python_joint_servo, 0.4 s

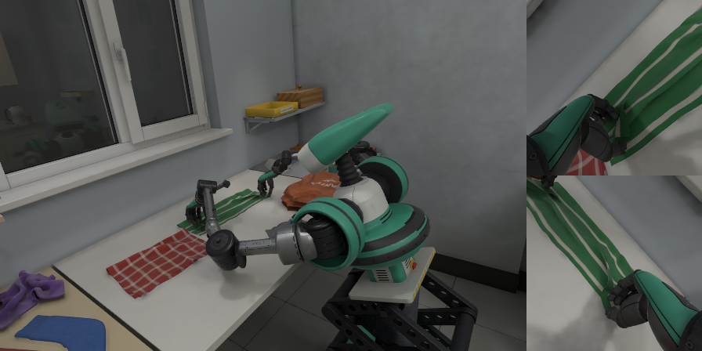R joints 119 58 -99 91 82 -50 20, 684 -247 796, 4 2 -100, 95 31 4, 10, tips 15 34 125, 21 59 126, 4 59 126, -12 60 122, -27 62 109. L joints 95 29 -60 75 51 -75 29, 737 125 809, 1 1 -100, -98 18 -1, 44, tips 15 -17 124, 21 -76 125, 4 -76 125, -13 -77 122, -28 -78 109. Torso joints 85. Base. Camera -257 883 1442, 60 -72 -35, -78 -61 -9
right.servo_j([2.081, 1.006, -1.727, 1.595, 1.427, -0.873, 0.356])
right.gripper.move(0.010)
right.move_thumb(0.015, 0.034, 0.125)
right.move_index(0.021, 0.059, 0.126)
right.move_middle(0.004, 0.059, 0.126)
right.move_ring(-0.012, 0.060, 0.122)
right.move_little(-0.027, 0.062, 0.109)
left.servo_j([1.657, 0.497, -1.041, 1.315, 0.889, -1.302, 0.509])
left.gripper.move(0.044)
left.move_thumb(0.015, -0.017, 0.124)
left.move_index(0.021, -0.076, 0.125)
left.move_middle(0.004, -0.076, 0.125)
left.move_ring(-0.013, -0.077, 0.122)
left.move_little(-0.028, -0.078, 0.109)
torso.move(0.085)
base.move(0.000, 0.000, 0.000)

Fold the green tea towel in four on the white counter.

right.servo_j([2.080, 1.005, -1.728, 1.594, 1.427, -0.872, 0.356])
right.gripper.move(0.011)
right.move_index(0.020, 0.060, 0.126)
right.move_middle(0.004, 0.060, 0.126)
right.move_little(-0.028, 0.062, 0.109)
left.servo_j([1.652, 0.497, -1.042, 1.313, 0.886, -1.296, 0.509])
left.move_thumb(0.015, -0.018, 0.124)
